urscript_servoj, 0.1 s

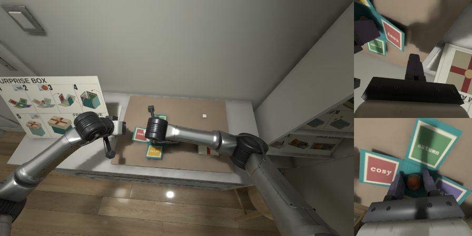R joints 55 9 -76 94 -141 87 55, 496 75 45, 32 13 -94, 38 -93 0, 44. L joints 42 49 -51 115 -125 78 -132, 506 217 95, 34 -24 -91, 14 97 -21, 0. Torso joints 408. Base. Head -4 60. Camera 226 -5 660, 49 -3 -87, -7 -100 0
servoj([0.9594, 0.1485, -1.3332, 1.6388, -2.4628, 1.5223, 0.9661]) # right
rq_move(136) # right
servoj([0.7309, 0.8526, -0.8901, 2.0152, -2.1802, 1.3566, -2.3096]) # left
rq_move(255) # left
set_torso([0.408])
set_base([0.000, 0.000, 0.0000])
set_head([-0.0691, 1.0529])

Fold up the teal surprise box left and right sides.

servoj([0.9688, 0.1515, -1.3257, 1.6524, -2.4527, 1.5374, 0.9681]) # right
set_base([0.000, 0.000, 0.0005])
set_head([-0.0665, 1.0519])
